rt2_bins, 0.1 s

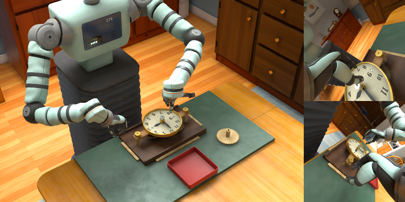R 415 -147 152, 0 0 -100, 6 100 0, 14, tips 13 21 104, 13 58 105, 5 36 62. L 415 106 157, 0 0 -100, 94 -34 0, 17, tips 13 -19 105, 13 -59 105, 5 -37 62. Base. Camera 1453 -682 1264, -64 43 -63, 58 81 -3

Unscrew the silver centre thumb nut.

0 128 128 128 128 128 131 212 128 128 128 128 128 128 128 128 128 128 123 128 128 128 91 203 128 128 128 128 128 128 128 128 128 128 128 128
